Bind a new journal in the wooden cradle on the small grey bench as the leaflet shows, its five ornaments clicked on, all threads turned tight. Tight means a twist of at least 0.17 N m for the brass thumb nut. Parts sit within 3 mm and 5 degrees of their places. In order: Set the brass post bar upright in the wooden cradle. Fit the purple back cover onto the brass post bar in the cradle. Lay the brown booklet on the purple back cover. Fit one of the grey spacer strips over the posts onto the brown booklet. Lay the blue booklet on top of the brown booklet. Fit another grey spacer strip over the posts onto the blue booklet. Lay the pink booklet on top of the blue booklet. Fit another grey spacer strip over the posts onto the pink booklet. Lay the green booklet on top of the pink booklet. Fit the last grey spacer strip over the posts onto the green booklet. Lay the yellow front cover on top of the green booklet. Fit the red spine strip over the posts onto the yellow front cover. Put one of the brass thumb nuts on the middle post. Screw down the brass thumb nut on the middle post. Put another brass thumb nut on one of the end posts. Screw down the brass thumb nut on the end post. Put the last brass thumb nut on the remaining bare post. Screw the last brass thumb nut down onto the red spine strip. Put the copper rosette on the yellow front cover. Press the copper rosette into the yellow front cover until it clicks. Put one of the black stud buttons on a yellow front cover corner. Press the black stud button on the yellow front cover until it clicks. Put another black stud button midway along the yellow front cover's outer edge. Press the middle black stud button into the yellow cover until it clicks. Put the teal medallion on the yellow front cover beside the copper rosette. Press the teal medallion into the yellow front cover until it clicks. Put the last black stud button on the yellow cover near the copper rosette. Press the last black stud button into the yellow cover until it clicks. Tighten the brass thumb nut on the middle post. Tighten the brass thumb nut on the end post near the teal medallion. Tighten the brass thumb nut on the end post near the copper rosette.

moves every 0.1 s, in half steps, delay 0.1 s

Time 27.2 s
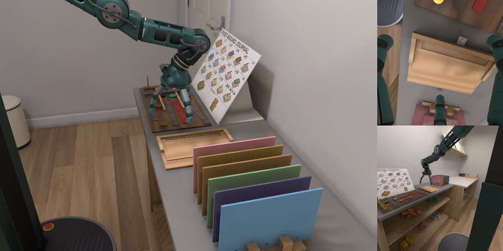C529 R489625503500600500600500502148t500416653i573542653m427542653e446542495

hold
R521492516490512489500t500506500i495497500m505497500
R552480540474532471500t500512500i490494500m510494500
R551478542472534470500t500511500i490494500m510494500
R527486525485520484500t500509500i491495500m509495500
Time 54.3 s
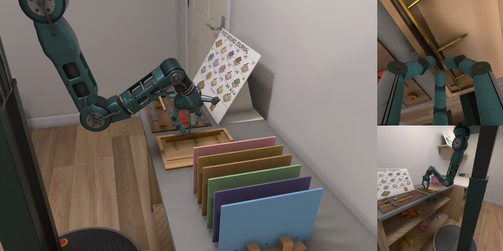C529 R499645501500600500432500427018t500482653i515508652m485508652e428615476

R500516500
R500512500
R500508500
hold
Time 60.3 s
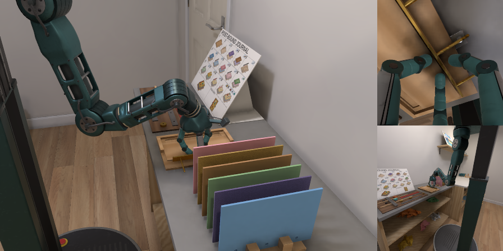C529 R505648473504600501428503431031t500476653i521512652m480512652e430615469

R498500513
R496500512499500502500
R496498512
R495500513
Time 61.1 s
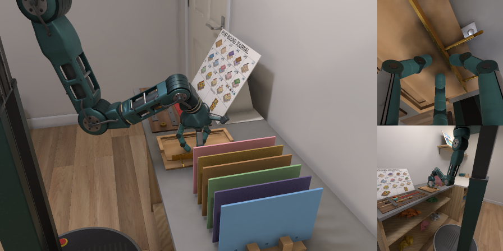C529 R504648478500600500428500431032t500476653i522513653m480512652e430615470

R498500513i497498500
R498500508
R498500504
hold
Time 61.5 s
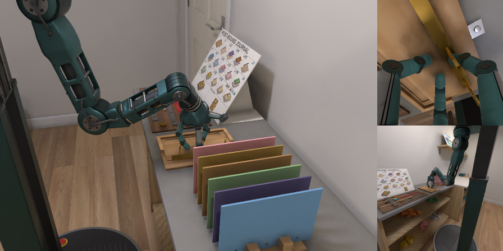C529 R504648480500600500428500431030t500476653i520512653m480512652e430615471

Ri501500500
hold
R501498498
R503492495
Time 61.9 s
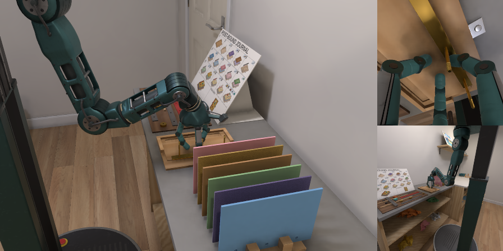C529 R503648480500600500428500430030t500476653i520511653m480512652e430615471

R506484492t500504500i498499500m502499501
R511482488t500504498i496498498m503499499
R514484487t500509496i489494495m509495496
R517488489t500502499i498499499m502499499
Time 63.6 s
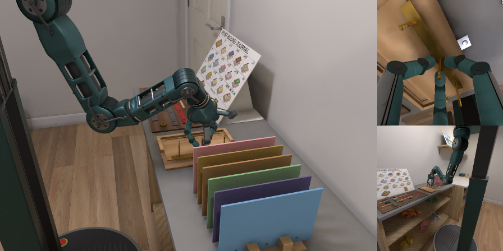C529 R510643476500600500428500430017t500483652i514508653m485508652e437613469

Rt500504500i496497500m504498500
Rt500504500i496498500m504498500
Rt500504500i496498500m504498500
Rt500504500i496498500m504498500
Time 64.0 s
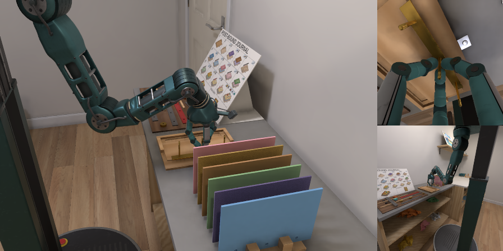C529 R510643476500600500428500430007t500488652i509505652m490506652e437613469

Rt500504500i496498500m504497500
Rt500501499i497498498m503498498
Rt500505497i493496495m508496495
Rt500508495i489493492m512493492
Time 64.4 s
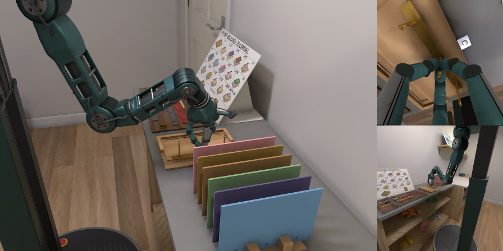C529 R510643476500600500428500430002t500490653i507504653m492505653e437612469

Rt500509495m512493492
hold
hold
R498488513
R494478524
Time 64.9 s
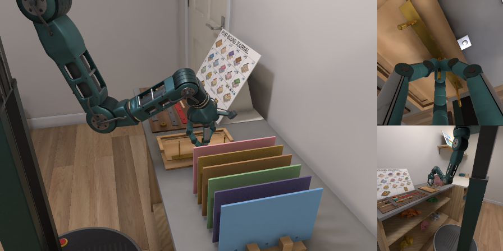C529 R510643476500600500428500431000t500491652i506503652m493504652e437613469

R490478542
R487486556502500501500
R484494566
R483496568
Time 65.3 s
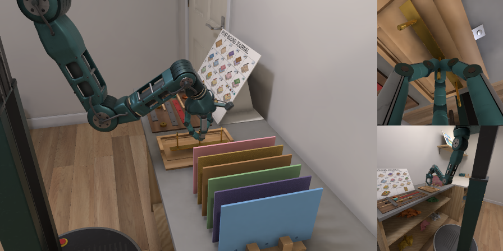C529 R508639485500600501428500430000t500491652i506503652m493504652e437613472

R482498565
R484500562
R486502554
R489502544
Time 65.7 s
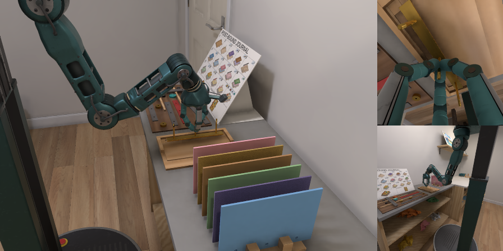C529 R504639499500600501428500430000t500491652i506503652m493504652e435613476

R493500526
hold
hold
hold
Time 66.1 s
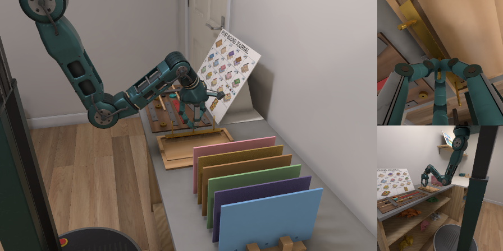C529 R503640503500600501428500430000t500491652i506503652m493504652e434613478

hold
R500506496502498501500
R500514491
R498518490502500501500
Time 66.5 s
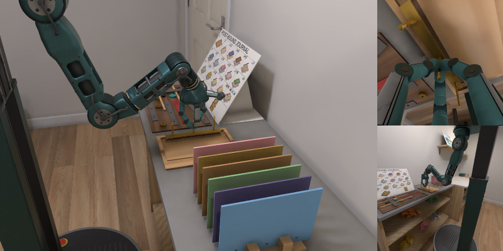C529 R503640503499600501429501430000t500491652i506503652m493504652e434613478

R498516495
R499512497
R500510500
hold
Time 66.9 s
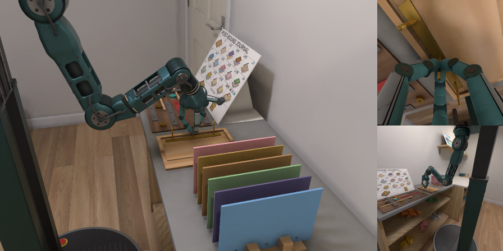C529 R503644502499600502428501430000t500491652i506503652m493504652e432614477

Ri490493493m510493493
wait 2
R500502500t500504498i495496497m505496497
Rt500499500i500500501m501500500
Ri501501500m499500500
Rt500498500i502501500m499501500
Ri502501499m498501499
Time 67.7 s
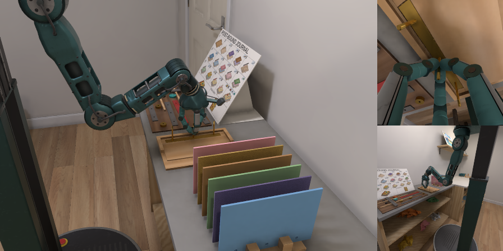C529 R503644502499600502428501430003t500489652i507504652m491505652e432614477

Rt500497500i502501500m498501500
Rt500492500i509505500m492504500
Ri509505501
hold
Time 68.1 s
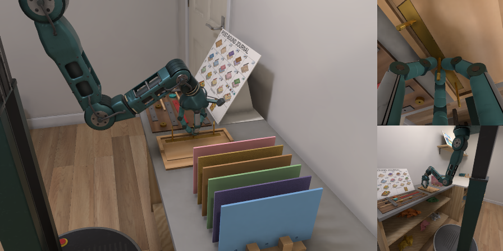C529 R503644502499600502428501430014t500483652i512507652m487508652e432614477

hold
Ri502501500
hold
hold
R500480500t500499500
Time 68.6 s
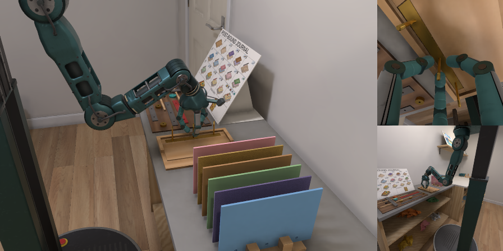C529 R503644502499600502428501430023t500480652i518510652m483510652e432614477

R500462500
R500452500
R498456499
R500470500
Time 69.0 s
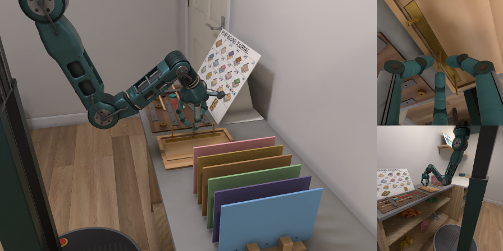C529 R503637502499600502428501430024t500479652i518510652m483510652e434613477

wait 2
R500500500
R500498500
R500490500e500492500
R500474500e500476500
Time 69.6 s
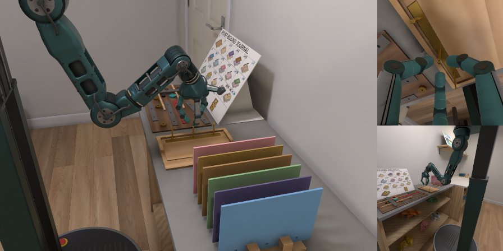C529 R503634502499600502428501430024t500479652i518510652m483510652e436613478

R500464500e498462499
R500464500e498462499
R500478500e498476499
hold
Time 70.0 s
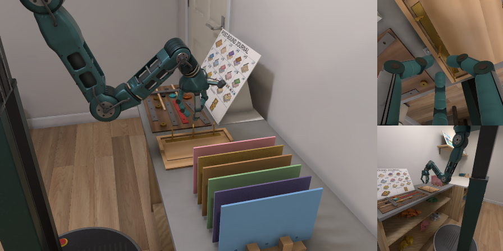C529 R503628502499600502428501430024t500479652i518510652m483510652e436606478

hold
hold
hold
R490504454480474485500
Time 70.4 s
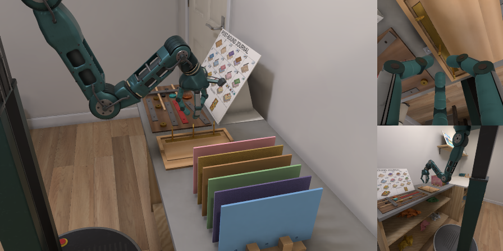C529 R503627502499600502428501430024t500479652i518510652m483510652e436605478

R480510407460448473500
R473514383448436469500
R471514382447436468500
R470514383446436470500
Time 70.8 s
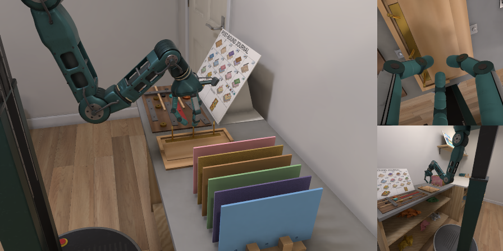C529 R500629486517597482451492413024t500479652i518510652m483510652e427608474

R471512386445438472500
R471510386442438473500
R471510386440438472500
R474508392441442474500
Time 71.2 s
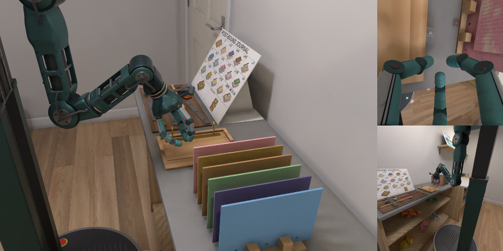C529 R495631461549579462488463408024t500479652i518510652m483510652e407610472

R480506398442448477500
R488506400441452479500
R495506396439452478500
R503504394437450479500
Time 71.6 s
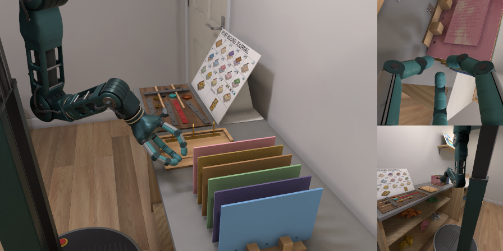C529 R491631439576551460511429430024t500479652i518510652m483510652e394608480

R507504389437450479500
R513502387435450478500
R518502386432448479500
R522500383430448480500
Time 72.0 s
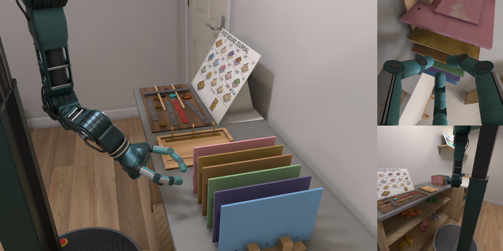C529 R493631418594522475515405472024t500479652i518510652m483510652e403609480

R524498382431448481500
R521496403443458484500
R510498449468478493500
hold
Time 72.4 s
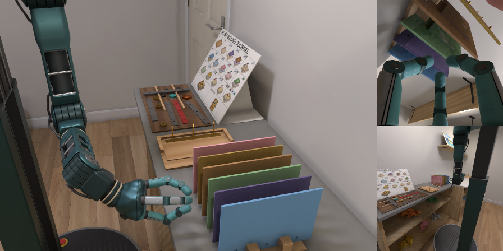C529 R497630395600502504501402521024t500479652i518510652m483510652e415608457

hold
hold
hold
hold
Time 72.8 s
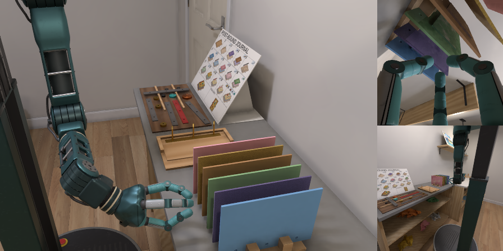C529 R498630394600502507500403526024t500479652i518510652m483510652e416608455

R503502499
hold
hold
hold
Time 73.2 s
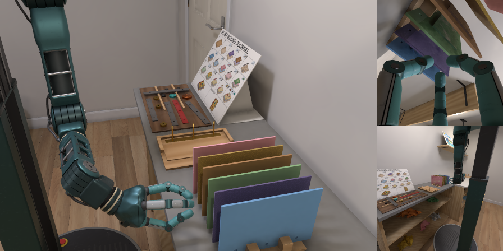C529 R498631393600502507500403526024t500479652i518510652m483510652e416608455

hold
R509498460476482494500
R520496421454466490500
R518494421456470489500
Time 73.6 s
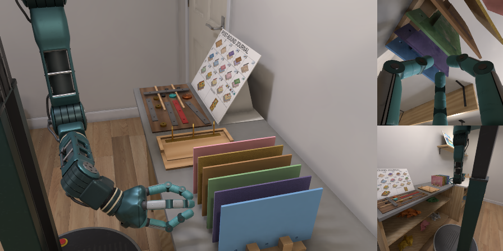C529 R499631392599501511498405531024t500479652i518510652m483510652e417607451

R508500462478486495500
hold
hold
hold
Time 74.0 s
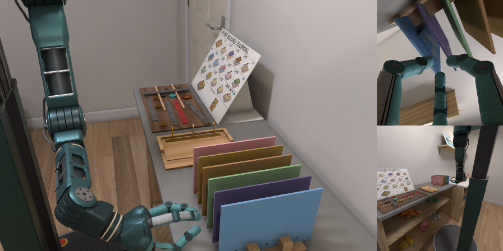C529 R501630381597500525487414549024t500479652i518510652m483510652e421601437

hold
R521502504502500501500
R539502511
R545500517
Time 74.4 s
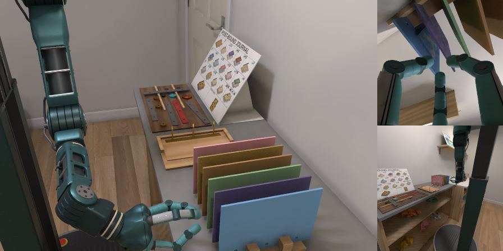C529 R502630382597500525488413548024t500479652i518510652m483510652e422602437

R543500517
R542500515
R537500510
R523500503501500498500
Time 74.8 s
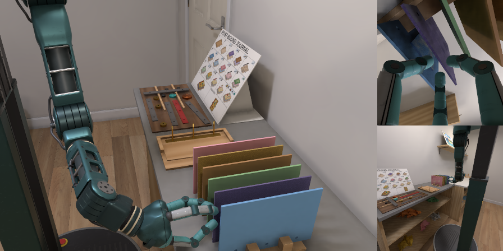C529 R511630386597500525488413548024t500479652i518510652m483510652e425601438

R508500502
hold
hold
R500500500
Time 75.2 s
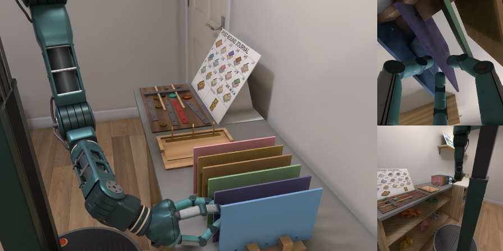C529 R515630386597499525487413548024t500479652i518510652m483510652e427601437

hold
Rt500504500i496498500m503498500
hold
Rt500504500i496498500m503498500
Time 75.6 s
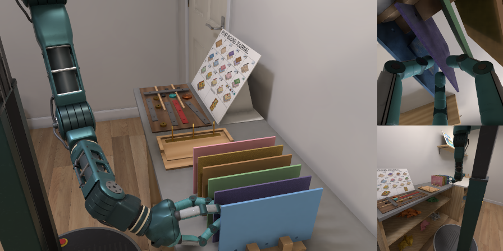C529 R515630386597499525487413548021t500481652i516509652m484509652e427601437

Rt500504500i496497500m504498500
Rt500504500i496498500
Rt500504500i496497500m504498500
Rt500504500i495497500m504498500
